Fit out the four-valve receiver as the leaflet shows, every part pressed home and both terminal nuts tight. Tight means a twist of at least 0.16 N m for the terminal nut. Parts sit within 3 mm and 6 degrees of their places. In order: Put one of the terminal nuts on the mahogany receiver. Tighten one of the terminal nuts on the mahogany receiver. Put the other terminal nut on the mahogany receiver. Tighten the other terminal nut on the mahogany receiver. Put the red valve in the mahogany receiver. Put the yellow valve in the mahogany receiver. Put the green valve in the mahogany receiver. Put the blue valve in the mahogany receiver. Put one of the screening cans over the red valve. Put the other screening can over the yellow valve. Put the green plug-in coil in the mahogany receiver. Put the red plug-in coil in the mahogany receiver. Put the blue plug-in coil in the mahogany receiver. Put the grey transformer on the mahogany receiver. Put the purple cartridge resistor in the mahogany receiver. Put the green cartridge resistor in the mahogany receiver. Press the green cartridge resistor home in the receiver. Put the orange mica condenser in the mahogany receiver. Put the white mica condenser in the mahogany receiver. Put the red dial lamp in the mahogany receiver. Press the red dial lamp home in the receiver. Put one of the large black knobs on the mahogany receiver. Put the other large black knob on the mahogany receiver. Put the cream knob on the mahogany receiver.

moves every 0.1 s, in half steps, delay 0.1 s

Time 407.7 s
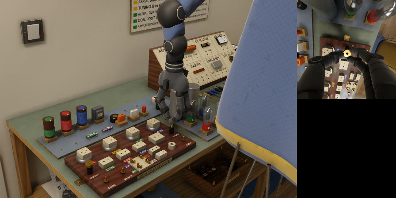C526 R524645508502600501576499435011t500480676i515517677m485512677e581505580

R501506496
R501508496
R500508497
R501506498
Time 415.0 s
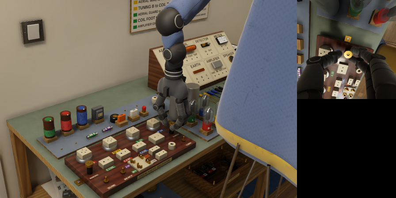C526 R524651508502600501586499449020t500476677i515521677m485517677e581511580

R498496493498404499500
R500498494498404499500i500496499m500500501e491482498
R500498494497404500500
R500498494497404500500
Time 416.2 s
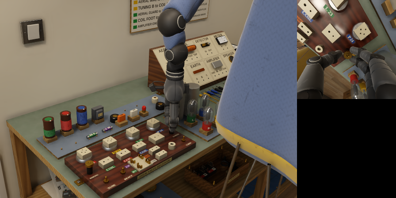C526 R525651507502600501492499600020t500476677i515518677m485519678e571498576

R503498497497414500500m500496499
R503496497497448500500i500499500
Ri500502501
Rm500496499
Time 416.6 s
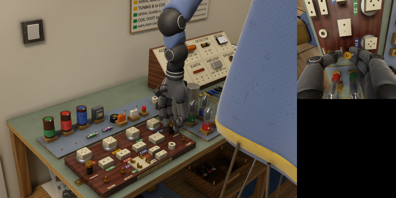C526 R526651507502600501445500584019t500476677i515517676m485519678e569495575

R501498496i500502500
Rt500505499i500499501m500498499
Rt500506500i500498501m500499500
Rm500499500
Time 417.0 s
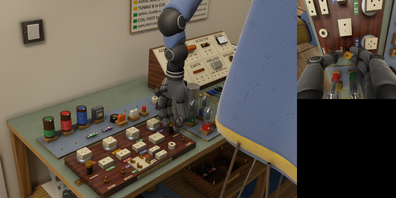C526 R526651507502600501445501584017t500478676i515518677m485519678e569495575

Rt500504500i500496500m500499500
Rt500502499i500499499m500497499
Rt500506497i500495498m500494497
Rt500507497i500494498m500492497
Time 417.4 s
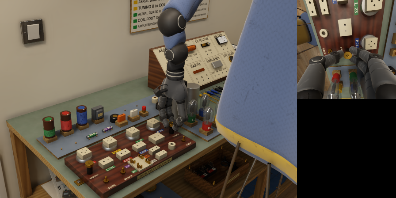C526 R526651507502600501445501584014t500482677i515517678m485519678e569495575

hold
R501498496500506500500
R500498494502540501500e544558522
R498498496503576500500t500507497i500494498m500492498e564590530
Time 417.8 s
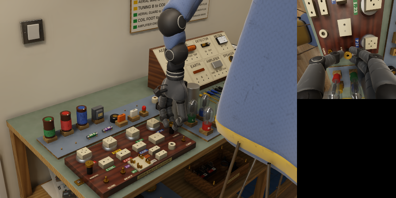C526 R526651507502600501450500587012t500483676i515517678m485519678e569495575

R497498497503594500500t500508497i500493497m500491497
R495498496504596501500t500509497i500491497m500490497
R494500495504598501500i500492497
R495498496504598501500t500509496
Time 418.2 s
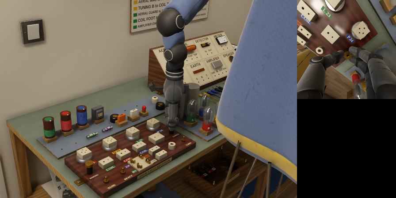C526 R525651507502600501517499599011t500483676i515516678m485518678e577508579

R497498497503596500500e516520506
R496498499502596501500
R498496499503598503500e517514504
R498496499504596501500
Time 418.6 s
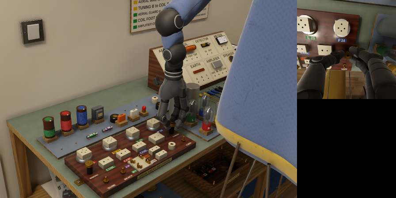C526 R524651507502600501578498562011t500484675i515517678m485518678e580513580

R497498497503596500500
R498498499503596500500
R498496499503596503500e517514504
R498496499503596503500
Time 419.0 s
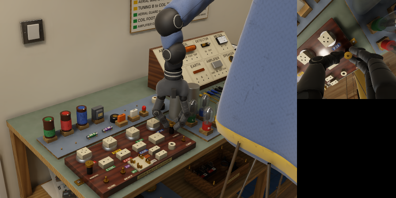C526 R524651508503600501600497495011t500484675i515517678m485518678e583516580

R498496499503594500500e512506505
R498498499503594500500e504500501
R500496497504594501500
R501496498503596503500e520512504
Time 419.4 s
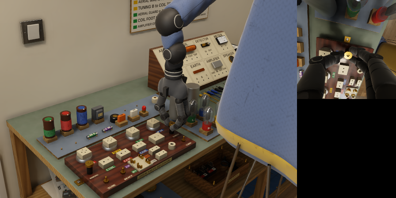C526 R525651509503600501572499431011t500483675i515517678m485518678e584517581

R501498498502596501500
R501496498503596500500
R500496497504596501500e513514503
R500498497504596501500
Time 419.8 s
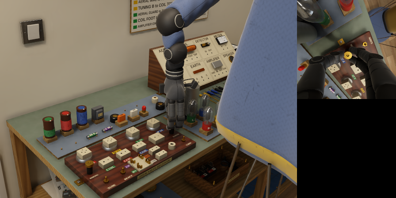C526 R525651509503600501508501400011t500483676i515516678m485517678e587521581

R501496496504596501500
R501496496503598503500e514512502
R501498496502598501500
R501496496503596500500
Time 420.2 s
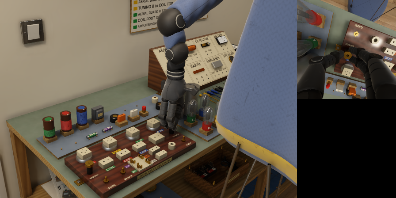C526 R526651508502600501440502420011t500482676i515516677m485517678e589524581

R501496496503596500500
R500498494504596501500e510510503
R500498494504596501500
R500496494503596500500
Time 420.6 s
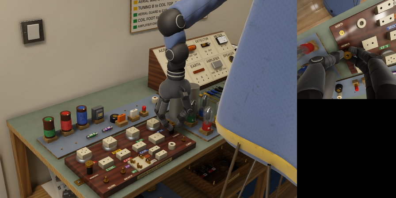C526 R526651508502600501402502481011t500482676i515516677m485517678e590527581

R500498494502596501500e516518500
R500498494502596501500
R500496494503568500500
R501498496503528500500
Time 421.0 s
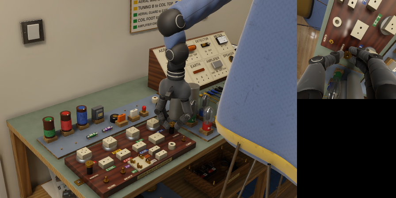C526 R526651507502600501412502548011t500482676i515516677m485517678e592530581

R500498497500506500500t500509497m500492497
Rt500506498i500495498m500494498
R500498497500500500500t500505498i500496498m500495498
Rt500503499i500498499m500498499e499488502
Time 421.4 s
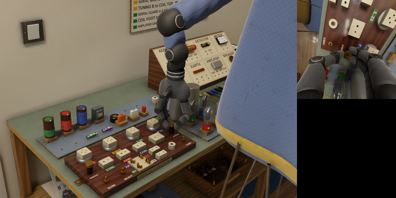C526 R526651507502600501415502553011t500482676i515516677m485517678e592531581

Rt500500499i500501500m500501500e493476502
Rt500499500i500502500m500502500
R500496497t500497500i500503500m500503500
Rt500497500i500503500m500503500
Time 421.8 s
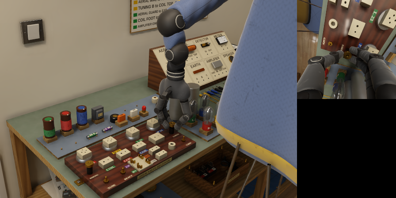C526 R526651507502600501416501553015t500481676i515518677m485519678e590528581

hold
Ri500502500
Rt500499500i500502500m500501500
Re502492501
Rt500499501i500502501e494480500
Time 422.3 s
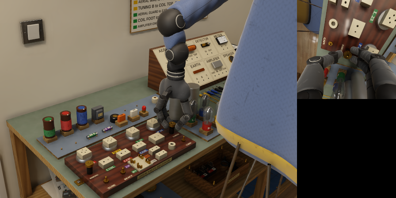C526 R526651507502600501416501553020t500478676i515521677m485522678e590528581

Rt500499501
R500496497500498500500
R501498498500472500500
R502498501498434499500e502490501
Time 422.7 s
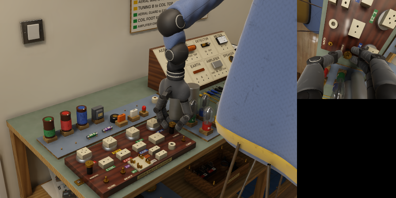C526 R526651507502600501415501553023t500476677i515523678m485522678e589525581

R502498501498410499500
R500498500497404500500e502482501
R500498500497404500500
R499496502498404499500
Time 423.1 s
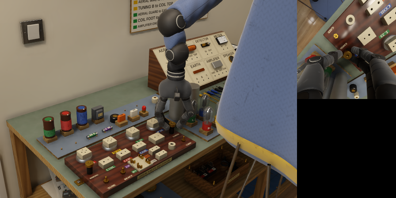C526 R526651508502600501400502496023t500476677i515523678m485522678e588522581

R499496502498404499500e497484500
R497498500498404499500
R498498499497404497500
R496498499496406499500e498488499
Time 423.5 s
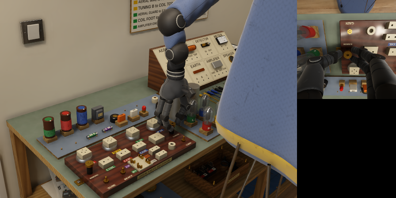C526 R526651509502600501428503431023t500476677i515523678m485522678e586519581

R496496499497410500500e507500501
R497496497498410499500
R498498496498408499500
R495498496497406500500e496488499
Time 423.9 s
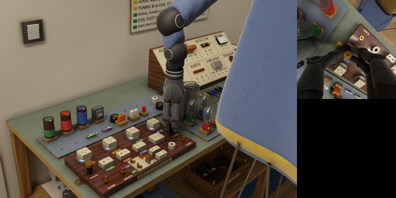C526 R525651509503600501489501401023t500476677i515523678m485522678e585518581

R495498496497404500500
R498498496497404500500e496484499
R498498496497406500500
R497496495498406499500
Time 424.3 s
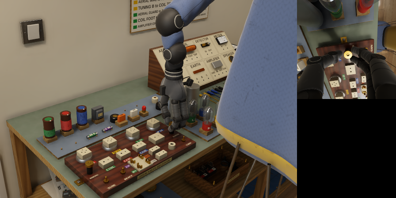C526 R525651508502600501557499418023t500476677i515523678m485522678e583515580

R498498493498404499500e488484498
R498498493497404500500
R500498494497404500500
R502498494498404499500
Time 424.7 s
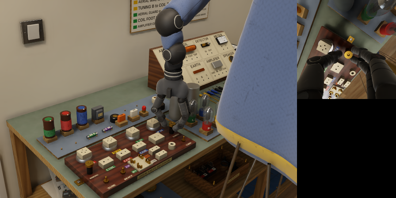C526 R524651508502600501595498468023t500476677i515523678m485522678e580511579

R500496494498404499500
R500496494497404500500e485472496
R502498494497406500500
R502498494498404499500
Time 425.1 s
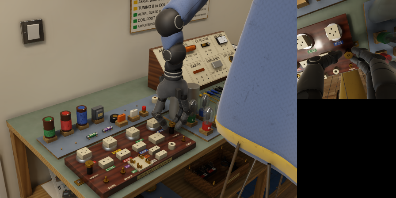C526 R524651507502600501588497547023t500476677i515523678m485522678e577507578

R504498495497404497500e494480498
R503498497496406499500
R503496497497404500500
R504498495498404499500e494482498
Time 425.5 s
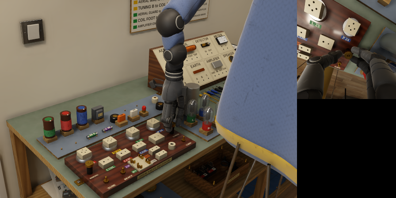C526 R525651507502600501536498593023t500476677i515523678m485522678e574503577

R503498497498404499500
R504498498498404499500e491480495
R503496500497420500500
R501496498497456500500
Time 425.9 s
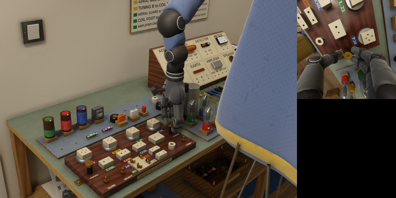C526 R526651507502600502464499593023t500476677i515523678m485522678e571499576

R503498497
hold
hold
hold
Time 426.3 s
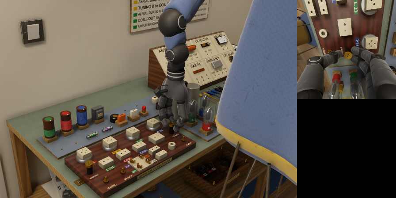C526 R526651507502600501447500585023t500476677i515523678m485522678e571497576

Rt500503500i500497500m500498500
Rt500506500i500494500m500495500
R500498497m500499500
Rt500506500i500494500
Rt500502499i500498499m500497499
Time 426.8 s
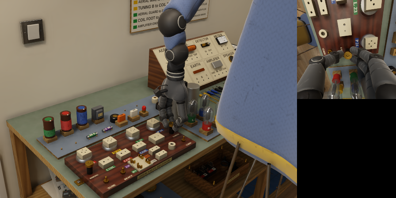C526 R526651507502600501447500585016t500481677i515519679m485522678e571497576

Rt500506497i500495498m500493498
R500498497501502498500t500508496i500493497m500491497
R498498496501532498500
R498498496503570500500
R498498496503590503500t500508497i500494498e515516507
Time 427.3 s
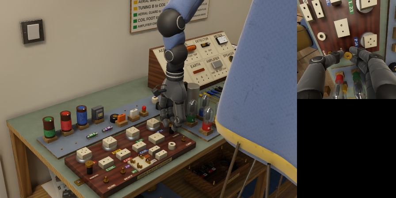C526 R526651507503600501462500593013t500483676i515517678m485520678e571498576

R497496497503594503500t500509497i500493498m500491498
R497496497503596500500t500510496i500491497m500490497
R497498497503598500500
R497498497504600501500
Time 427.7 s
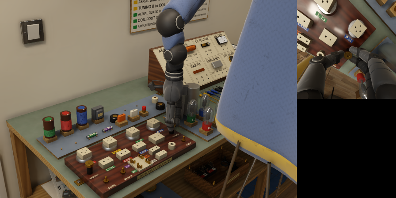C526 R525651507503600501522498597012t500484676i515517678m485519678e573502577

R498496499504598501500
R498496499502598501500e518514507
R498498499502600501500
R498496499504600501500
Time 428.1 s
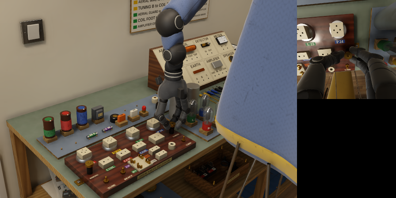C526 R524651507502600501588498548011t500484676i515517678m485519678e577507578

R498496499504598501500e518522507
R498498499503598500500
R500496497503598500500e518518507
R501496498504600501500
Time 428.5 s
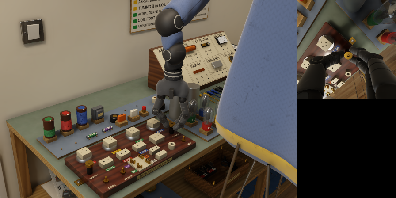C526 R524651508503600501597497476011t500484676i515517678m485519678e580511579

R501498498504598501500e518514507
R500496497502596501500
R500496497502594501500
R501496496504594501500e516518506
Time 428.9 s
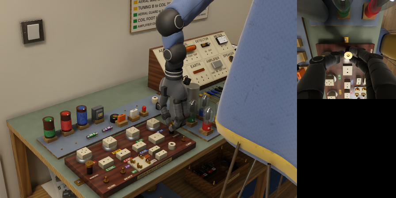C526 R525651509503600501556499417011t500484676i515517678m485518678e583514580

R501496496504594501500
R501496496503596500500e517516504
R501496496502594501500
R501498496504594501500e516514506
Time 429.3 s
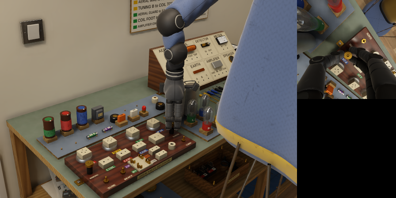C526 R526651509503600501488501401011t500483676i515517678m485518678e586518581

R501498496504594501500
R500496494503594500500e513514503
R500496494502594501500
R500498494504596501500e515516504
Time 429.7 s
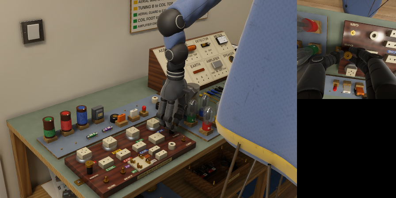C526 R526651508503600501427503432011t500483676i515516678m485518677e588522581

R500498494504594501500
R500496494503594500500e510514501
R500496494503594500500
R500498494504596501500e509510502
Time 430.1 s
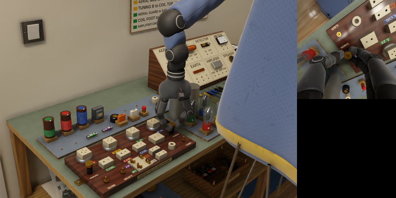C526 R526651508503600501400503497011t500483676i515516678m485518678e589525581

R498498496504594501500
R498498496502580501500
R498498496502544501500
hold
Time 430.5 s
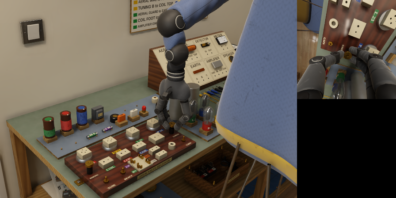C526 R526651507502600501417501556011t500483676i515516678m485518678e590528581

hold
Rt500509497i500493497m500494498
Rt500504499i500497499m500497499e500486503
Rt500499500i500501500m500501500e497480503
Rt500498500i500502500m500502500
